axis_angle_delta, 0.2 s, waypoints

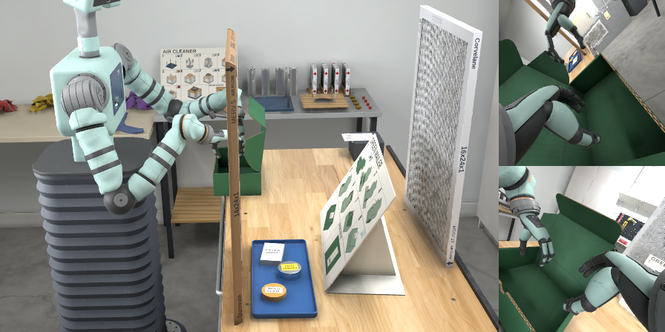R 426 -91 1099, 21 41 -89, 92 22 32, 55, tips 12 6 104, 17 73 106, 3 72 105. L 461 58 1039, 9 -10 -99, -25 96 -12, 50, tips 12 -7 105, 18 -71 106, 3 -68 105. Base. Camera 481 -1935 1821, 1 92 -39, 100 -1 -2

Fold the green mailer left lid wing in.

right position: 1.1 4.0 -2.0; rotation: -0.80 0.50 -0.34 16.7; gripper: 5.5; thumb: 0.0 -0.1 0.0; index: 0.0 0.0 0.0; middle: 0.0 0.0 0.0
left position: -1.9 6.0 4.0; rotation: -0.43 0.00 0.90 16.2; gripper: 3.1; thumb: 0.2 -1.6 -0.2; index: 0.0 1.2 -0.1; middle: 0.0 0.6 -0.1
base: 0.0 0.0 0.0
